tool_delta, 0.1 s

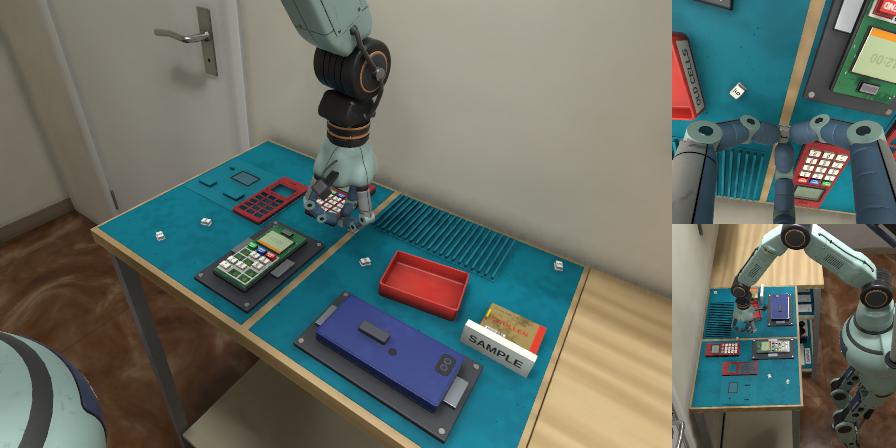R 28 421 555, 0 100 1, -61 -1 79, 9, tips 0 -13 133, 12 7 133, -10 6 132. Base. Camera 471, 2 61 79, 100 -4 0

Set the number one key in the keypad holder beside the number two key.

R540514498500501539491t500507496i489494492m506496496 B500500500
